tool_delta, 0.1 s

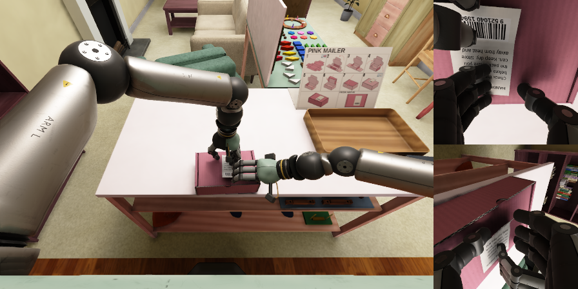R 77 579 318, -78 60 20, -62 -77 -10, 30, tips 0 -29 145, 23 19 146, 0 19 147, -23 19 146. L 27 593 407, -3 100 3, -100 -4 1, 33, tips 0 24 145, 23 -28 147, 0 -26 148, -23 -26 148. Base. Head 0 52. Camera 1486, 0 79 62, 100 0 0

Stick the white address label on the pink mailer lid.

R505492484501500500499t500502498i500501500m500501500r500501500 L498505508497499500499t500501500i500499502m500501501r500500501 B500500500 E500500
